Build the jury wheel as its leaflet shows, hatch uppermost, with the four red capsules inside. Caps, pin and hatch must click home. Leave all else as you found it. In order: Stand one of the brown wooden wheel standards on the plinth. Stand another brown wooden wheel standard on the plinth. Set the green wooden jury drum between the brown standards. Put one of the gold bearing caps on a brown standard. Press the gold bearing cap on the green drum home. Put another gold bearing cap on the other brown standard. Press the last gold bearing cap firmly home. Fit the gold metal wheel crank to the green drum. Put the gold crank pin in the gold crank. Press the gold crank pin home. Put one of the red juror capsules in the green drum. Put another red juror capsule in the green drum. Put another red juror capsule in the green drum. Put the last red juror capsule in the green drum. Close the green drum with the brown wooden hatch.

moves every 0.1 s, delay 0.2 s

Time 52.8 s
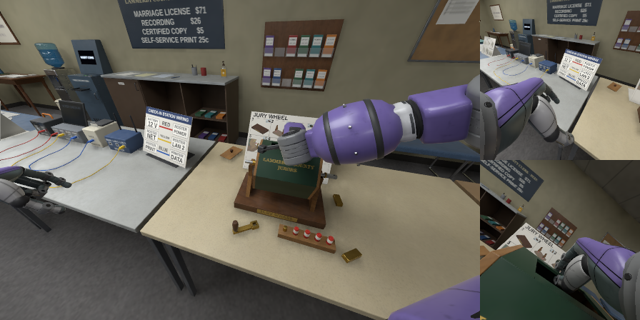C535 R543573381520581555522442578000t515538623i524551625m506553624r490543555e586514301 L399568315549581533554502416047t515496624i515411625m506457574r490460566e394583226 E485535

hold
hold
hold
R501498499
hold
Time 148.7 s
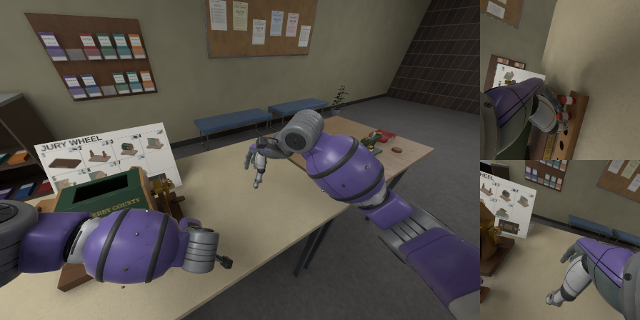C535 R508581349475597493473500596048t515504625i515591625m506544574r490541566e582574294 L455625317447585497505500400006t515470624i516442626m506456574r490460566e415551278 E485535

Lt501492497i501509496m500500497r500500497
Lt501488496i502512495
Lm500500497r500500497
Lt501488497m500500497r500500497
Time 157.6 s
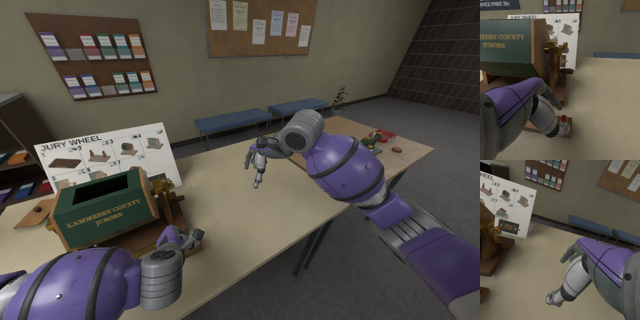C535 R508581348475597493473500596048t515504625i515591625m506544574r490541566e582574294 L461622320531585543580501440018t515477624i515432626m506456574r490459566e398565258 E485535

Lt500495500i501507500
Lt500495500i501507500
Lt500495500i501508500
Lt500495500i501507499
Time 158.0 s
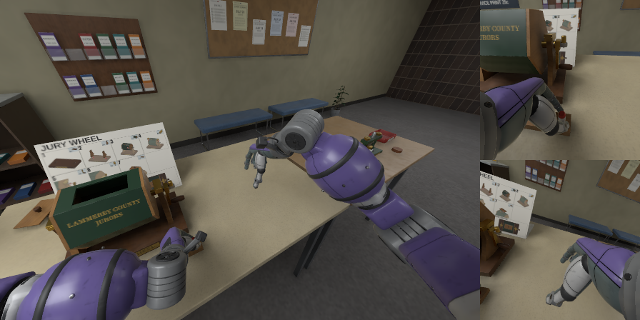C535 R508581349475597493473500596048t515504625i515591625m506544574r490541566e582574294 L462625320531585542580500440008t515471625i516441626m506456574r490459566e400567259 E485535

Lt500497499
Lt500493497i501509496m500500498r500500498
Lt501488496i502512495m500500497r500500497
Lt501487496
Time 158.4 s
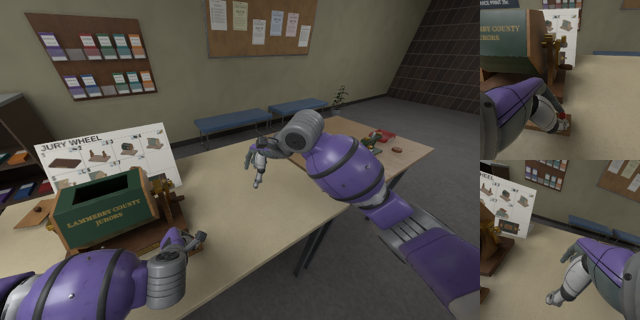C535 R508581348475597493473500596048t515504625i515591625m506544574r490541566e582574294 L462625320531585542580500440006t515471625i516444626m506456574r490459566e400566259 E485535

Lt501487497m500500497r500500497
Lm500500497r500500497
Li501512496m500500497
L500498500t501489497i501512496m500500497r500500497
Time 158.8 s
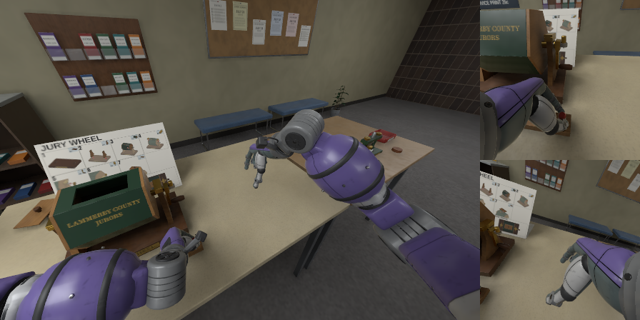C535 R508581348475597493473500596048t515504625i515591625m506544574r490541566e582574294 L462625320531585542580500440005t515470624i517444626m506456570r490459562e400566259 E485535

L500488500
L500476500t501490497i501511496m500500497r500499497
L498470500500499500500m500500497r500499497e495485504
L495468499498496500500i502510497e495483506
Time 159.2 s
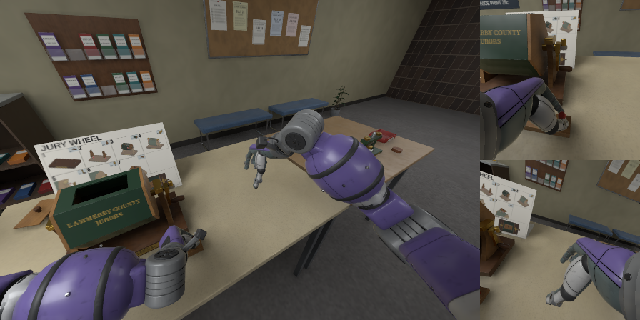C535 R508581348475597493473500596048t515504625i515591625m506544574r490541566e582574293 L462622320531585542580500440005t515470624i516444626m506456567r490459559e399566259 E485535

L486462498494488500500m500500497r500499498e497481508
L477457495491480501500t501490498m500499498e500480509
L471453493488474501500t501491498r500499499e502478511
L469451493487472501500i501510496e503473514
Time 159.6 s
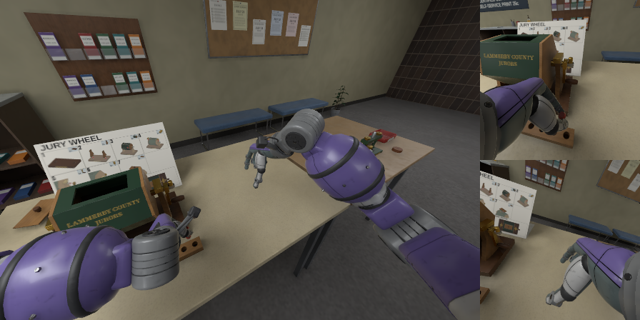C535 R508581348475597493473500596048t515504625i515591625m506544574r490541566e582574294 L457606319527587541587497450005t515470624i517444626m506456564r490458556e397559261 E485535

L468451494486471501500e501449516
L467451495486471501500e501427513
L463450498486470502500e502424505
L458454503486470501500e504434498
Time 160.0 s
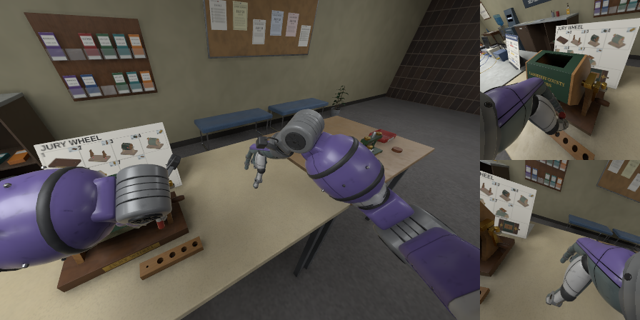C535 R508581348475597493473500596048t515504625i515591625m506544574r490541566e582574293 L444586316511594532599492489005t515470624i516444626m506455563r490457555e397545266 E485535

L453465515487473501500e508446497
Re500499500 L448476527488476501500e515456502
L447488536491480501500e523466509
L451501539493485501500e528482517
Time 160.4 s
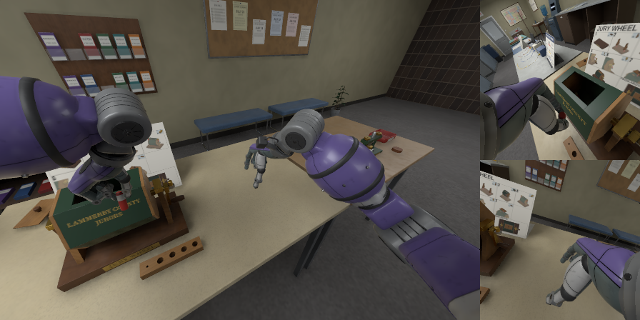C535 R508581349475597494473499596048t515504625i515591625m506544574r490541566e582573294 L422569321499599513594497535005t515470624i516444626m506455563r490457555e401513267 E485535

L463514531496490501500e522502519
L478529519499495501500e512516516
L488537511500498501500
L495535506
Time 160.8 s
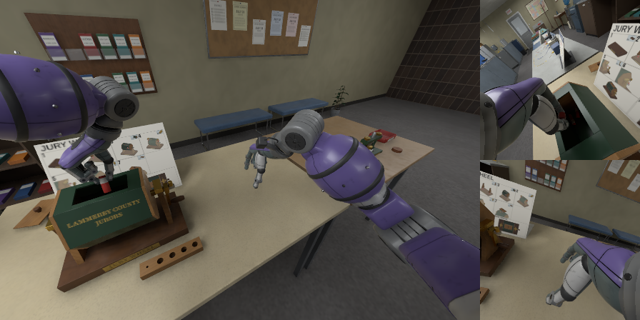C535 R508581348475597493473500596048t515504625i515591625m506544574r490541566e582573293 L406574333497600505586500550005t515470624i516444626m506455563r490457555e409511273 E485535

L498532503
L499525502
L499515501
L500505500
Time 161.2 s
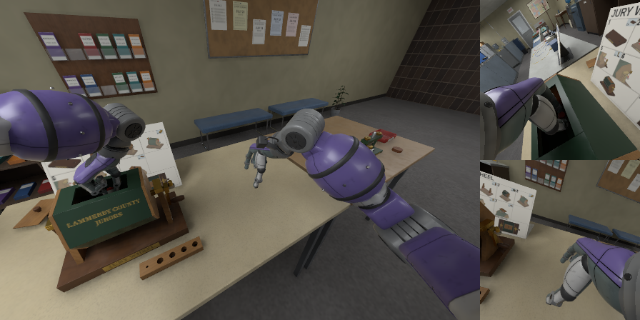C535 R508581348475597493473500596048t515504625i515591625m506544574r490541566e582573294 L404586335497600505586501551005t515470624i516444626m506455563r490457555e410517276 E485535

hold
hold
Lt501493498i501507498
Lt500498499i500502499
Lt500501500i500499500
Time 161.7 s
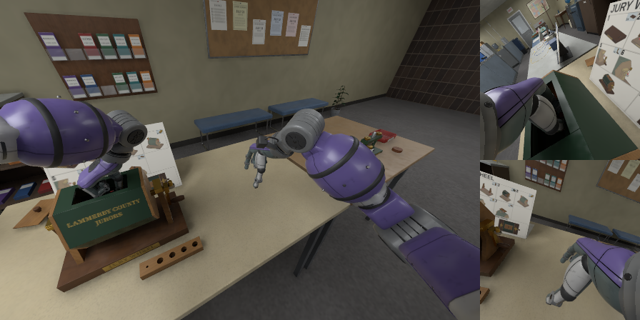C535 R508581348475597493473500596048t515504625i515591625m506544574r490541566e582573294 L404588335496600505586500550005t515470624i516444626m506455563r490457555e410520276 E485535

Lt500501500i500499500
Lt500502500i500498500
Lt500502500i500498500
Lt500505500i499493500m500500502r500501502
